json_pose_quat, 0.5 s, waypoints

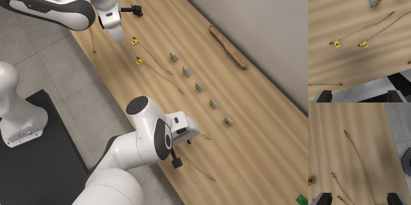R 521 -163 113, 21 -38 -90, -93 22 -31, 80. L 590 328 211, 7 -6 -100, -33 -94 3, 80. Camera 402 -320 954, 16 37 -91, 83 -55 -8
{"right": {"position": [0.521, -0.163, 0.113], "rotation": [0.029, 0.586, -0.780, 0.219], "gripper": 0.080}, "left": {"position": [0.590, 0.328, 0.211], "rotation": [0.022, 0.985, -0.165, 0.037], "gripper": 0.080}}

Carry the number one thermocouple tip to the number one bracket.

{"right": {"position": [0.558, -0.109, 0.155], "rotation": [-0.010, 0.860, -0.417, 0.296]}}
